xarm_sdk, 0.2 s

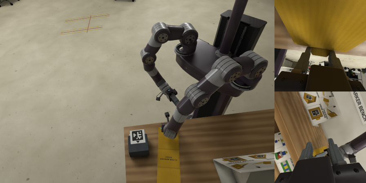R 234 -46 112, 18 98 -10, 28 4 96, 43. L 356 -17 23, -44 -45 -78, 71 -70 1, 48. Base. Camera 826 379 1075, -36 -55 -75, -78 62 -9
right.set_servo_cartesian([234.0, -46.1, 112.3, 95.9, -15.7, 167.7])
right.set_gripper_position(387)
left.set_servo_cartesian([355.7, -17.5, 22.7, 179.3, 39.1, 45.0])
left.set_gripper_position(438)
base.move(0.0, 0.0, 0.0)

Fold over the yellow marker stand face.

right.set_servo_cartesian([234.1, -45.9, 112.3, 95.8, -15.7, 167.7])
left.set_servo_cartesian([344.7, -7.0, 41.2, 179.1, 38.9, 41.8])
left.set_gripper_position(348)
base.move(-0.1, 0.0, 0.0)
